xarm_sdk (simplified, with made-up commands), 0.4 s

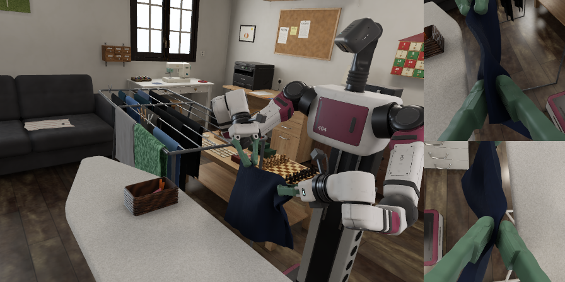R 468 -62 1060, 18 60 -78, 96 -28 1, 4. L 474 81 1038, -9 -87 -49, -99 11 -1, 6. Camera 1081 482 1413, -60 -72 -34, -79 61 8
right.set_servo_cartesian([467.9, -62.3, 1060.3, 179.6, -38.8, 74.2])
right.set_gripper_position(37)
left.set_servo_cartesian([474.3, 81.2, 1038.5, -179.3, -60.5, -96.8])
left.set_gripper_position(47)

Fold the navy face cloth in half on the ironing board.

right.set_servo_cartesian([529.5, -74.6, 1063.8, 180.4, -44.3, 69.7])
right.set_gripper_position(44)
left.set_servo_cartesian([528.8, 76.4, 1063.4, -180.3, -52.2, -84.8])
left.set_gripper_position(51)
